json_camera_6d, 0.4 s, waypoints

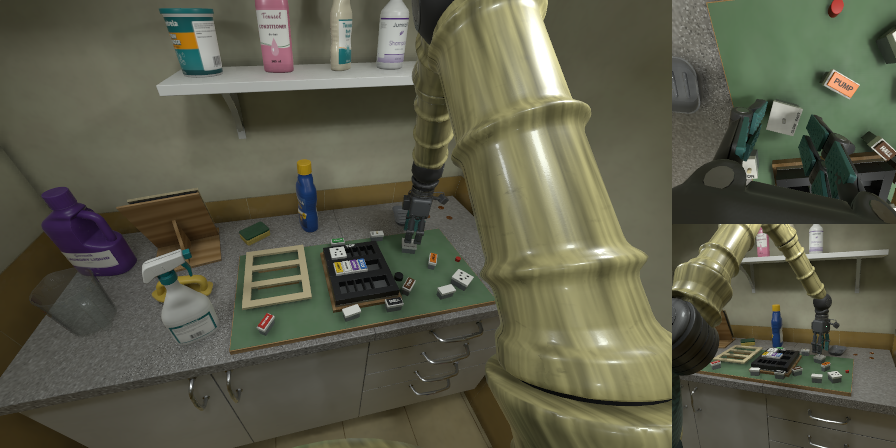R 251 29 886, -1 80 60, -19 59 -79, 54. Base. Head -15 38. Camera 658, 0 -79 -61
{"arm": {"position": [0.251, 0.029, 0.886], "rotation": [0.983, 0.121, -0.142, -0.186, 0.590, -0.786], "gripper": 0.054}, "base": [0.000, 0.000, 0.000], "head": [-0.269, 0.659]}

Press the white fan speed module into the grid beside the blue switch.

{"arm": {"position": [0.252, 0.054, 0.904], "rotation": [0.983, 0.122, -0.140, -0.186, 0.595, -0.782], "gripper": 0.034}, "base": [0.000, 0.000, 0.000], "head": [-0.269, 0.659]}
